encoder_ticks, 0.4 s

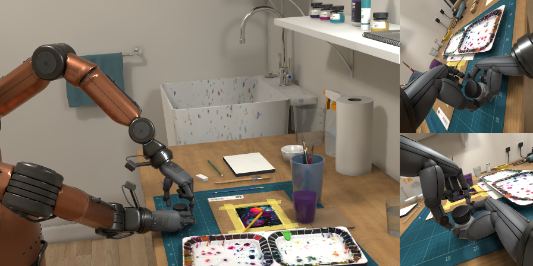R joints 47 71 41 113 -22 -45 17, 576 -100 25, 49 79 -37, 85 -53 1, 33, tips 13 15 104, 20 58 105, 5 62 105, -8 36 47. L joints -33 60 -16 84 22 10 -36, 572 -105 58, 0 1 -100, -80 60 1, 36, tips 12 -6 104, 13 -73 105, 5 -36 62, -8 -34 55. Torso joints 18. Camera 435 -1484 656, 14 95 -28, 99 -16 -6
2588,2861,2514,3336,1797,1534,2243,33,13,15,104,20,58,105,5,62,105,-8,36,47,1678,2733,1867,3002,2304,2165,1643,36,12,-6,104,13,-73,105,5,-36,62,-8,-34,55,18

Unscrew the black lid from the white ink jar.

2589,2862,2514,3335,1797,1535,2244,18,14,31,102,19,53,104,5,53,103,-8,36,47,1680,2735,1869,3002,2303,2162,1642,33,13,-11,104,13,-73,105,6,-37,62,-8,-34,54,18
